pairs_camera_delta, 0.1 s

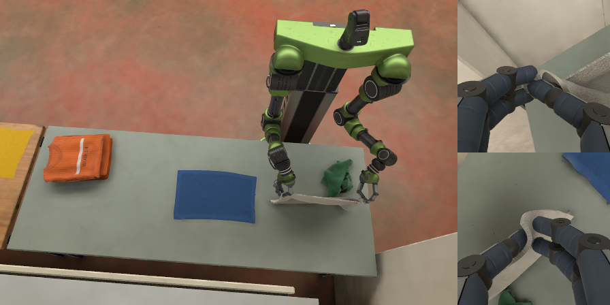R 269 204 1590, -4 71 70, -72 -51 47, 0, tips 0 -10 146, 12 7 148, -12 5 148. L 687 239 1584, -14 99 -6, -79 -7 61, 0, tips 0 3 141, 12 -5 144, -12 -5 144. Base. Camera 2599, 2 -40 -91

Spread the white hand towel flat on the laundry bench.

R: position x=-3 y=+37 z=+11 rotation rx=+0.3 ry=+0.1 rz=+0.5 thumb thumb_x=+0 thumb_y=+30 thumb_z=-17 index index_x=+0 index_y=-23 index_z=-13 middle middle_x=+0 middle_y=-22 middle_z=-12 | L: position x=-2 y=+37 z=+11 rotation rx=+1.4 ry=-0.4 rz=-0.1 thumb thumb_x=+0 thumb_y=-14 thumb_z=-8 index index_x=+0 index_y=+14 index_z=-7 middle middle_x=+0 middle_y=+13 middle_z=-7 | base forward=+0 left=+0 turn_left=+0.0
